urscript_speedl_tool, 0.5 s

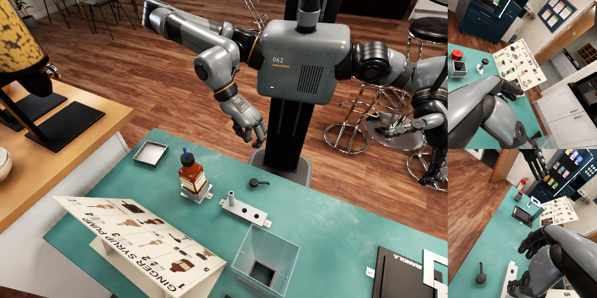R 38 490 466, -1 100 0, 75 1 -66, 52, tips 17 13 124, 27 81 124, 6 81 124, -13 40 66. L 365 395 301, -83 26 -50, -56 -32 76, 96, tips 17 13 122, 29 -106 124, 6 -107 125, -18 -107 121. Base. Camera 1523, -5 76 65, 100 6 0

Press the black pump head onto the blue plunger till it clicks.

speedl(in_tool([0.027, 0.029, 0.125, -0.01, 0.00, -1.21]), a=5) # right
rq_move(117) # right
set_thumb([0.000, 0.000, 0.000]) # right
set_index([0.000, 0.000, 0.000]) # right
set_middle([0.000, 0.000, 0.000]) # right
set_ring([0.000, 0.000, 0.000]) # right
speedl(in_tool([0.000, 0.000, 0.000, 0.00, 0.00, 0.00]), a=5) # left
rq_move(0) # left
set_thumb([0.000, 0.000, 0.000]) # left
set_index([0.000, 0.000, 0.000]) # left
set_middle([0.000, 0.000, 0.000]) # left
set_ring([0.000, 0.000, 0.000]) # left
set_base([0.000, 0.000, 0.000])
